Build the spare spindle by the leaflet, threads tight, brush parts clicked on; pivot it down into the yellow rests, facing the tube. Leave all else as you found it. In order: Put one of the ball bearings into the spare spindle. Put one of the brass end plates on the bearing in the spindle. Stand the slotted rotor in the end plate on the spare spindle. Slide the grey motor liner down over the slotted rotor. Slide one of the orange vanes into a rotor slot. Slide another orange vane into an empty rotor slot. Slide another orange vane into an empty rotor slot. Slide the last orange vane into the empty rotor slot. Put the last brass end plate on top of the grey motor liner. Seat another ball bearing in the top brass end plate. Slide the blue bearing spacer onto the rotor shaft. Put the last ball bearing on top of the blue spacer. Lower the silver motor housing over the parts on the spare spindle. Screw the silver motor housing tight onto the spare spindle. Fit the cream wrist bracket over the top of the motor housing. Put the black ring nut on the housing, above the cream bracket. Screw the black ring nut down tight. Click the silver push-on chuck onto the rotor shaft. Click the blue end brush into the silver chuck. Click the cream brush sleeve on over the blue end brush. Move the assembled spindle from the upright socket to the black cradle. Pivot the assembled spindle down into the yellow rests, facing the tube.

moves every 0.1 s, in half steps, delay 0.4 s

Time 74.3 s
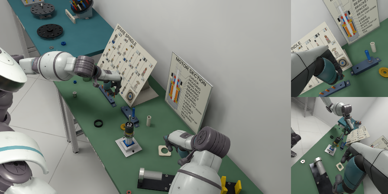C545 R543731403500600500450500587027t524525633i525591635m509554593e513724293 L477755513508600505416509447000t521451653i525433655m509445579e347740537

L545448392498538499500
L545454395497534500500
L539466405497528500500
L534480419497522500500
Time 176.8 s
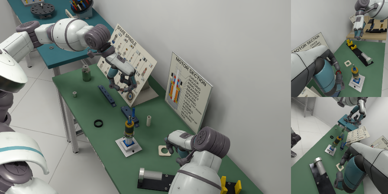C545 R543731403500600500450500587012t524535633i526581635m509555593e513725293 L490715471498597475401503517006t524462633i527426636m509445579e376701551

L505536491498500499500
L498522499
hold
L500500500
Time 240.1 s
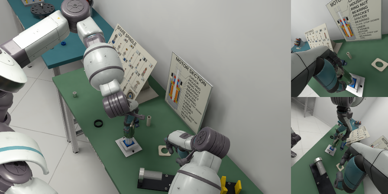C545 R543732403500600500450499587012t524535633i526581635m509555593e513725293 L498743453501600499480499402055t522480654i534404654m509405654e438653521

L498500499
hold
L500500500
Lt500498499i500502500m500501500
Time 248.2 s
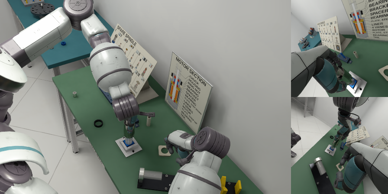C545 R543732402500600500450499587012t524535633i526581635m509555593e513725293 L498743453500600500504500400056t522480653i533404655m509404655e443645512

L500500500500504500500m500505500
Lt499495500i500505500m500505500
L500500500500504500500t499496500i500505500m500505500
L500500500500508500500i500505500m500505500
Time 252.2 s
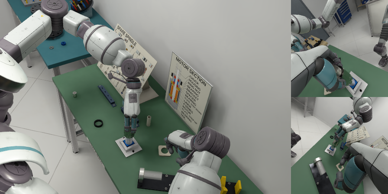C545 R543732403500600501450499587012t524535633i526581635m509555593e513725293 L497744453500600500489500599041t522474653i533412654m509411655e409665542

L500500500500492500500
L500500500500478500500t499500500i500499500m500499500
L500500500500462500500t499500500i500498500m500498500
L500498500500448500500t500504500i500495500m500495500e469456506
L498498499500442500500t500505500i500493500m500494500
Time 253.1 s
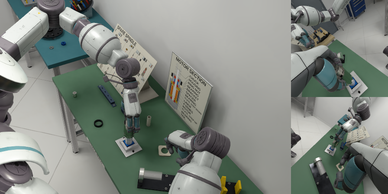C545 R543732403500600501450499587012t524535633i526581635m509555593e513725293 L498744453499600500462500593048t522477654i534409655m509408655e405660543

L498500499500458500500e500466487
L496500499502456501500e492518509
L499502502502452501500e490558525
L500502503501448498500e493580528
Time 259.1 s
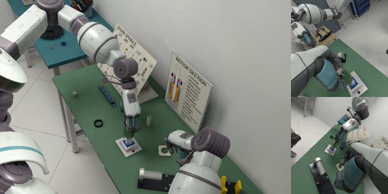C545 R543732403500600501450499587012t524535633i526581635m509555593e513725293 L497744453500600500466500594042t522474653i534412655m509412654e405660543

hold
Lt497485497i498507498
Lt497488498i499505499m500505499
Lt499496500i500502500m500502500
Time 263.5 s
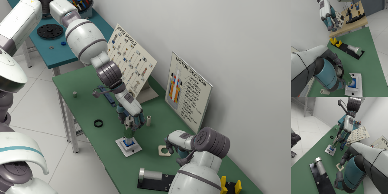C545 R543732403500600501450499587012t524535633i526581635m509555593e513725293 L498744453500600500412500548039t521474653i534414655m509413654e401643540

L500500500500512500500e499514504
L500500500500516500500e496518507
L500500500500516500500e496518507
L500500500500516500500
L500500500500516500500
L500500500500518500500
L500500500500518500500
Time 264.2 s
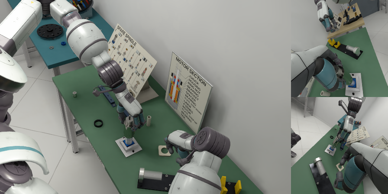C545 R543732403500600501450499587012t524535633i526581635m509555593e513725293 L498744453500600500416500553039t523474653i534414655m508413654e401645541

L502500501497516500500
L502500501497516500500t498466490
L500500500500518500500e502518504
L500500500500518500500
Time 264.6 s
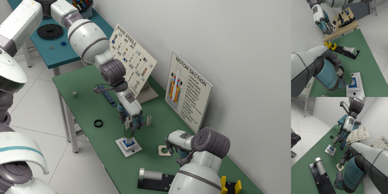C545 R543732402500600501450499587012t524535633i526581635m509555593e513725293 L498744453500600501422499563039t524474653i534414655m508414654e401647542

L502500501500518500500
L500500503500518500500
L500500503500514500500t496466490m500515495e499514504
L502500501498510499500
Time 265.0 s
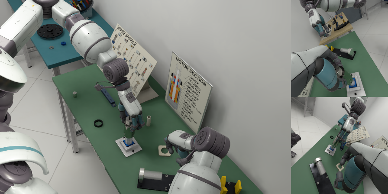C545 R543732403500600501450499587012t524535633i526581635m509555593e513725293 L498744453499600500430500572039t525473653i534414655m508414654e401651543

L502500501500508500500
L502500501500508500500t495466490
L502500501500508500500
L500500503500508500500
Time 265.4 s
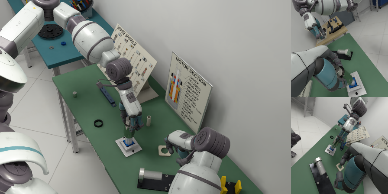C545 R543732402500600501450499587012t524535633i526581635m509555593e513725293 L498744453499600500439500579039t525473653i534414655m508414654e401654544

L500500503500508500500t493467490
L502500501500508500500
L502500501500508500500t491467490m501514495
L500500500500500500500
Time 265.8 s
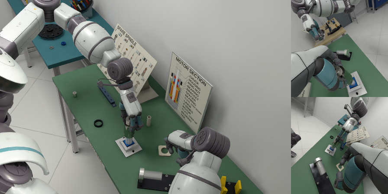C545 R543732402500600501450499587012t524535633i526581635m509555593e513726293 L498744453499600500442500582039t526473653i533414655m508414654e401656544

hold
hold
Lt490467489
hold
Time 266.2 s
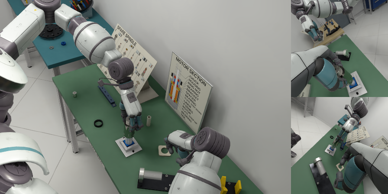C545 R543732402500600501450499587012t524535633i526581635m509555593e513726293 L498744453499600500445500584039t527473653i533413655m508414654e402658544

Rt500499500i500501500 Lt497471492i499516496m501513495
R499500507t500496500i499505500 Lt495486497i499507498m501506498
R499502520499502502500t500492501i499508500 Lt500501500i499500500m500501500
R497518539499508504500t500490501i499510500 L500498500i499499500m500499500
R497538557499514507500t499489506i498510506
R497562573500522510500t497491507i498509508 Lt499500500i500499500m500499500
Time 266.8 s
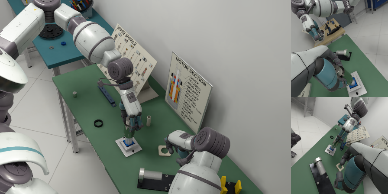C545 R543732403500600501450499587013t524535633i526582635m509555593e513726293 L498744453499600500443500582039t527473653i534414655m508414655e401657544

R497578586497530513500 L500498500t499501500i500499500m500498500
R496592590497536516500 Lt498505500i500495500m500494500
R494598589499540517500t499499501 L500498500t496506499i500493499m501492499
R493598580500538516500 L500484500t496503500i500495500
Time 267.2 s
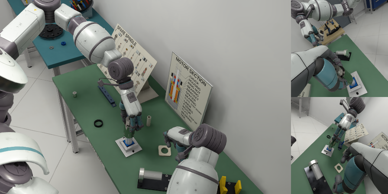C545 R542739414494600500459498591033t523522639i523595641m509555593e515731302 L498744453499600500444500583043t527476654i533411655m508412655e401657544

R497594570500532513500t502500500 L500466500t497500500i500498500m501498500
R497584554501526508500t502500500 L500442500t498498500e490470497
R495572540501518506500 L500424500e483464499
R498556524500512503500 L499420502e483470499
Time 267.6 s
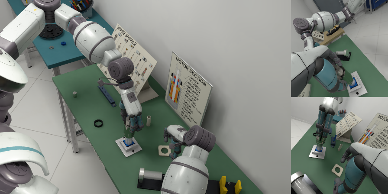C545 R541757431482598500482497598037t521519641i523598643m509555593e513739310 L498743453499600500444500583054t524480653i533406655m508406654e401657544

R501540511 L496432505e482474500
R499524504 L492444522
L483454543
L473462571e435510522
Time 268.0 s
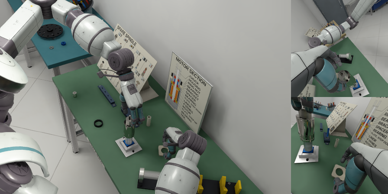C545 R540773442475597502499497600037t523519641i523598643m509555593e509749317 L498730453500600500444500583054t522479653i533405655m509405655e399652544

L462468596e417514525
L454476612e407520524
L450486620e404524522
L450498623e409534518
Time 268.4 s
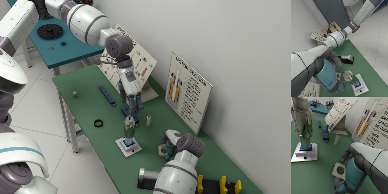C545 R540778442475597503500497600037t523519641i523598643m509555593e507751317 L495718459500600500444500583054t522479653i533405655m509405655e392649545

L452506624502502501500e416534514
L454516618e427534510
L458524608e435530506
L463536592502500501500e451526503
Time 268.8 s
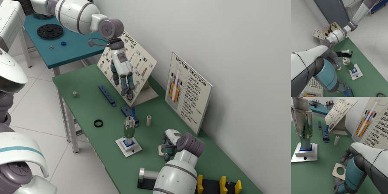C545 R540777443476597503500497600037t523519641i523598643m509555593e507751317 L486713483500600499444501583054t522479653i533405655m509405655e373653551

L470542577e462524502
L477548559e473520501
L483554543
L490548525
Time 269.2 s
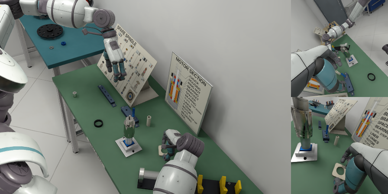C545 R540777443476597503500497600037t523519641i523598643m509555593e507751317 L476717507500600499445501583054t522479653i533405655m509405655e356661553

L495536512
L497522503
L500508500
hold
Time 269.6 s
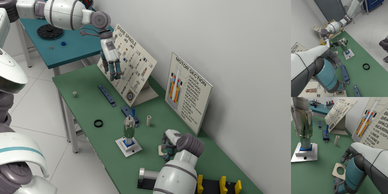C545 R540777443476597503500497600037t523519641i523598643m509555593e508751317 L471728519500600499445500584054t522479653i533405655m509405655e349667553

L500500500
hold
R503502503
R503506505
R504508508
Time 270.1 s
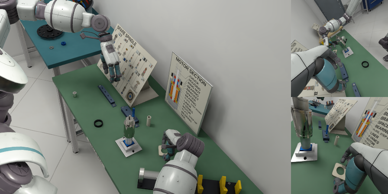C545 R540777443476597503500497600037t523519641i523598643m509555593e508751317 L471731520500600500445500584054t522479653i533405655m509405655e349668553

R504508508
R504506508
R504508508
R504508508
R503508505
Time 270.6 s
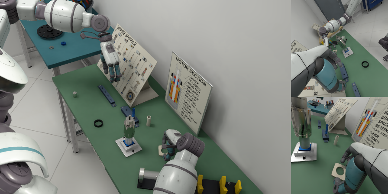C545 R540778444476597503500497600037t523519641i523598643m509555593e508751318 L471731520500600500445500584054t522479653i533405655m509405655e349668553

R502508504
R502510504
R502512504
R500512503
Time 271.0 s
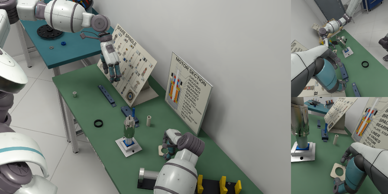C545 R541780445476597503500497600037t523519641i523598643m509555593e508752320 L471731520500600500445500584054t522479653i533405655m509405655e349668553

R502508501
R500506500
R500504500
R500504500
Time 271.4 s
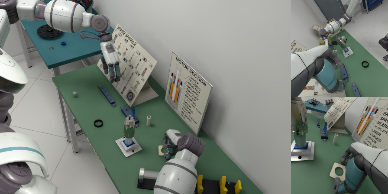C545 R542782446476597503500497600037t523519641i523598643m509555593e507753321 L471731520500600500445500584054t522479653i533405655m509405655e349668553

R500500500
hold
hold
hold
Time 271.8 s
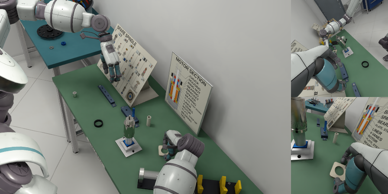C545 R542783446476597503500497600037t523519641i523598643m509555593e507753321 L471731519500600500445500584054t522479653i533405655m509405655e349668553

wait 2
R500504500t501504494i501496494
R500508500t501505492i501495492
R500510500t501505493i501495493
R500506500t500504497i501496497
R500504500t499499502i500499500
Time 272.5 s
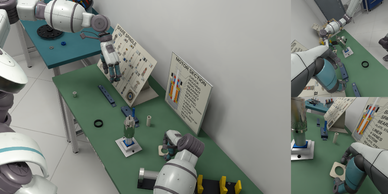C545 R542783446476597503500497600037t523519641i523598643m509555593e507753321 L471731520500600500445500584054t522479653i533405655m509405655e349668553

Rt499501502i500496500m500500498
Rt500504501i501494499m500499496
Rt500506500i501494499
Rt500506499i501494498m500500496
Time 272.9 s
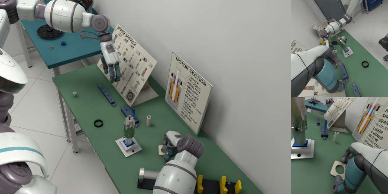C545 R542785446476597503500497600030t524523634i524594636m509555593e507754321 L471731519500600500445500584054t522479653i533405655m509405655e349668553

Rm500500496
Rm500500496
Rm500500496
hold
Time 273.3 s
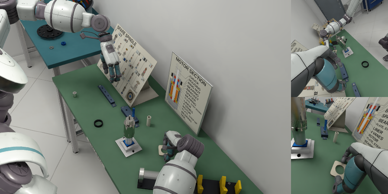C545 R542785446476597503500497600030t524523636i524593636m509554589e507754321 L471731520500600500445500584054t522479653i533405655m509405655e349668553

Rm500500496
R500500500
R500486500m500500497
R497466500m500501498
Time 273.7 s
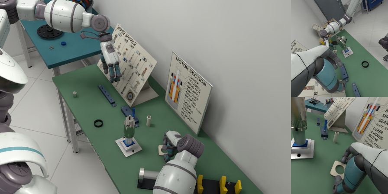C545 R542785446476597503500497600030t524523636i524593636m509554584e507754321 L471731520500600500445500584054t522479653i533405655m509405655e349668553

R490436502500496500500
R481412505500488500500
R466392506500482500500
R452382507500476500500
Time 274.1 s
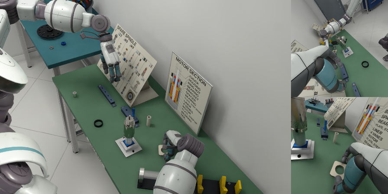C545 R542782446476597503500497600030t524523636i524593636m509554580e508753321 L471731520500600500445500584054t522479653i533405655m509405655e349668553

R441378511500470500500
R433380512499468502500
R426386514499466502500
R422392513499466502500
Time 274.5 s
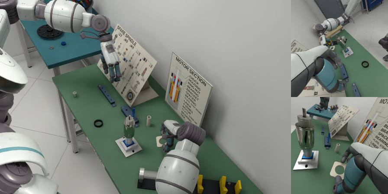C545 R536763447476597501491497600031t524523636i524593636m509555580e511748323 L471731520500600500445500584054t522479653i533405655m509405655e349668553

R419402513500470503500
R422414513500474503500
R426434511499480502500e516474544
R435456509499484502500
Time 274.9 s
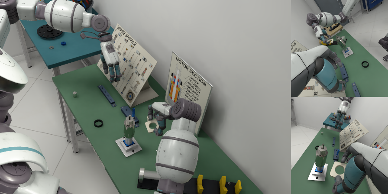C545 R522739449478597495468497595031t524523636i524593636m509555580e518740332 L471731520500600500445500584054t522479653i533405655m509405655e349668553

R447486508497488503500
R460512508500492503500
R475536505500496503500
R489550501
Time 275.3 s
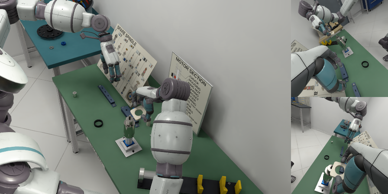C545 R506723451479597491452498588031t524523636i524593636m509555580e522734342 L471731520500600500445500584054t522479653i533405655m509405655e349668553

R497546500
R498534499
R500518500
hold
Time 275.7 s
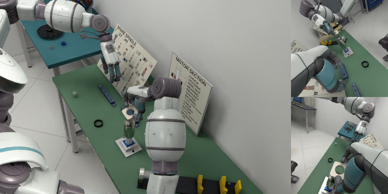C545 R498726453478597490448497585031t524523636i524593636m509555580e521736345 L471731520500600500445500584054t522479653i533405655m509405655e349668553

hold
hold
R502500501493500505500
R502502501487498513500
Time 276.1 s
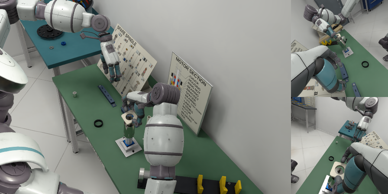C545 R498733453478597490448497585031t524523636i524593636m509555580e519740343 L471731520500600500445500584054t522479653i533405655m509405655e349668553

R502502501484496516500
R502502501486498514500
R502500501491500508500t501506498i501494499m500501499
R500500500497500503500
hold
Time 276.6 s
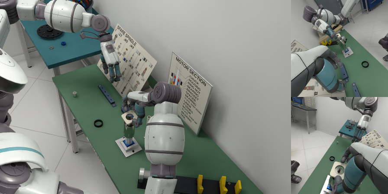C545 R498733452474595485447499585031t524523636i524593636m509555580e519739345 L471731519500600500445500584054t522479653i533405655m509405655e349668553

hold
R502500501499500502500
R503504503498500506500
R504510501497500510500
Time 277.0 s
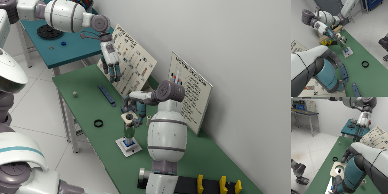C545 R498733452468592479447501585031t524523636i525593636m509556579e519739348 L471731520500600500445500584054t522479653i533405655m509405655e349668553

R503510500
R500506500499500504500
R498504499
R500506500
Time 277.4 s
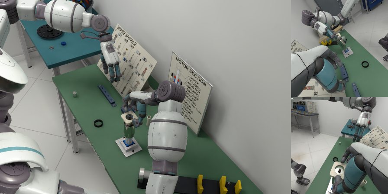C545 R498733452466591478447500585031t524523636i525593636m509556579e519739348 L471731520500600500445500584054t522479653i533405655m509405655e349668553

hold
R500504500
R500508500
R500512500
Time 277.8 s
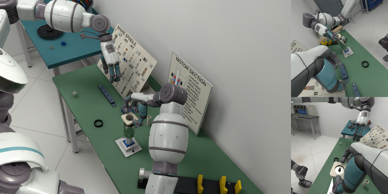C545 R498735452462590477447499585031t524523636i525593636m509556579e518741348 L471731520500600500445500584054t522479653i533405655m509405655e349668553

R500512500
R500510500
R500510500
R500510500
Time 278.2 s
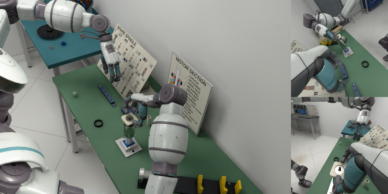C545 R498736452462590477447499585031t524523636i525593636m509556579e518741348 L471731520500600500445500584054t522479653i533405655m509405655e349668553

R500510500
R500508500
R500506500
R500506500
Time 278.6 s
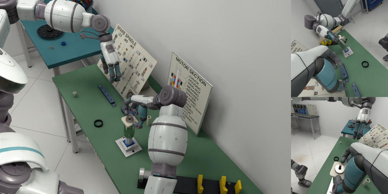C545 R498738452462590477447499585031t524523636i525593636m509556579e518742347 L471731520500600500445500584054t522479653i533405655m509405655e349668553

hold
R500500500
hold
hold
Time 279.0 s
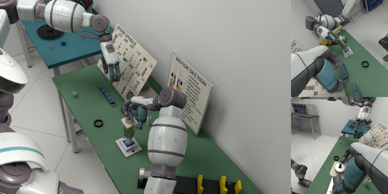C545 R498740452462590477447499585031t524523636i525593636m509556579e517743347 L471731520500600500445500584054t522479653i533405655m509405655e349668553

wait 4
Lt500502501i500498501m500502499
Lt499510502i497488502m498518490
Lt499522501i494480501m498531472
Lt500528499i490473498m499535451
Lt501524497i493478496m501522450
Lt501515497i494486496m501510472
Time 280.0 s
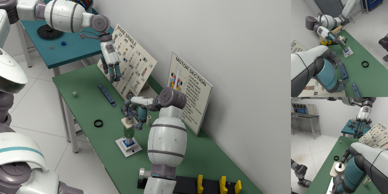C545 R498740452462590477447499585031t525523636i525593636m509556579e517743347 L471731520500600500445500584055t522480654i533403655m509406654e349668553

Lm501501488
Lm500500496
hold
hold
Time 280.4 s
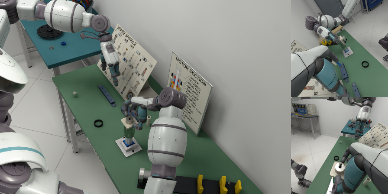C545 R498740452462590477447499585031t525523636i525593636m509556579e517743347 L471731520500600500445500584080t521510653i524374654m508445600e349668553

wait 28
Rt500504499i500496499 L495504491500498500500t500498501i500510502
Rt500501500i500499500 L491512480499494502500t500495501i500513502
R500498500t500500501i500500501 L483532468496484502500t500491502i500515502
Rt500499502i500501502 L477554455493474502500t500489501i500512500
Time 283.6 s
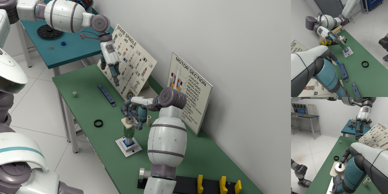C545 R498740452462590477447499585031t525523636i525593636m509556579e517743347 L471731520500600500445500584086t522514652i522370652m508445593e349668553

Rt499499502i500502503 L469578443489460504500t500488500i500511500e456524497
R499496502t498496506i499504506m500499503 L465594435486448507500i500511497e451520496
R500482500t496495509i498505508m500499504 L465598435485444506500t499495499i500510492e455520494
R500468500t496495509i498502507m500500507 L467596436485444506500t499494500i500507492
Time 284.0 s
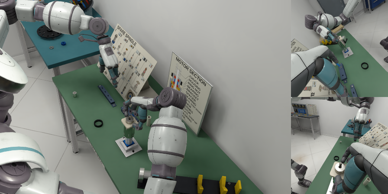C545 R498740452462590477447499585031t524523636i524593637m509556579e517743347 L469734516499600499440500580075t522510653i522383654m508445593e347669553

R500454500t497498504i498502505m500500507 L469588440486448504500t500491500i501504492
R500444500t499500500i499501502m500500507 L469582443487454503500t501491498i502504492
R503440497t500500499m500499506 L472572449490460502500t501490491i501504492
R506446492501500498500t502498500m500499505 L476566457490468502500t502489485i501502495
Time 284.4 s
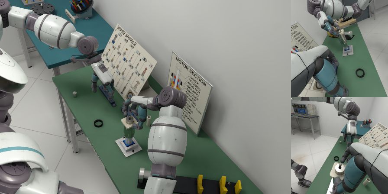C545 R498739452462590477447499585037t522519642i523598643m509555581e517742347 L463753503496599489417503555055t522498653i522399651m508445593e338673552

R517456480503500497500 L482554465493478502500t500496493
R533466463502500494500e522458458 L486540476497486500500t500497494
R550472443506500489500e526446428 L491522482498492499500t500499500i500501500
R565480421510502485500e516458409 L495510491t500495499i500504499m501500498
